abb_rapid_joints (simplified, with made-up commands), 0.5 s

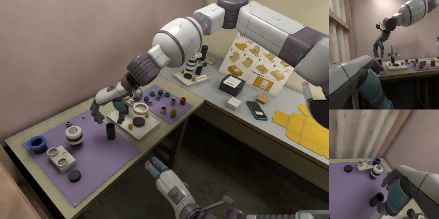R joints 129 39 -116 110 54 -49 69, 743 -53 108, 0 0 -100, 94 35 0, 52, tips 21 21 154, 34 94 155, 9 94 155. L joints 1 12 -12 141 28 -42 9, 458 18 31, 32 -60 -73, -89 9 -46, 119, tips 21 14 152, 30 -130 154, 6 -130 154. Torso joints 421. Base. Camera 402 366 636, 22 -72 -65, -91 -39 13
T_ROB_R: MoveAbsJ [128.5,39.0,-116.0,110.5,53.7,-49.1,68.9], v10, fine, tool0;
T_ROB_R: g_MoveTo 52.4;
T_ROB_R: Set_thumb [21.3,21.4,153.6];
T_ROB_R: Set_index [33.5,94.2,154.6];
T_ROB_R: Set_middle [8.7,94.2,154.8];
T_ROB_L: MoveAbsJ [0.7,12.3,-11.7,141.0,28.4,-42.2,9.4], v10, fine, tool0;
T_ROB_L: g_MoveTo 119.0;
T_ROB_L: Set_thumb [21.4,13.5,151.9];
T_ROB_L: Set_index [29.9,-129.7,153.6];
T_ROB_L: Set_middle [5.8,-130.2,154.5];
Set_torso [420.9];
Set_base [0.0,0.0,0.0];

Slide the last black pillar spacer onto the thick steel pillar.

T_ROB_R: MoveAbsJ [126.3,38.7,-116.1,109.8,51.0,-48.9,70.6], v30, fine, tool0;
T_ROB_R: Set_thumb [21.0,21.2,153.7];
T_ROB_R: Set_index [33.5,94.5,154.7];
T_ROB_R: Set_middle [8.7,94.5,154.9];
T_ROB_L: MoveAbsJ [0.6,12.3,-11.7,140.9,28.4,-42.1,9.4], v10, fine, tool0;
T_ROB_L: Set_thumb [21.3,13.5,151.9];
T_ROB_L: Set_index [30.0,-129.6,153.6];
T_ROB_L: Set_middle [5.8,-130.1,154.5];
Set_base [0.1,0.1,0.0];
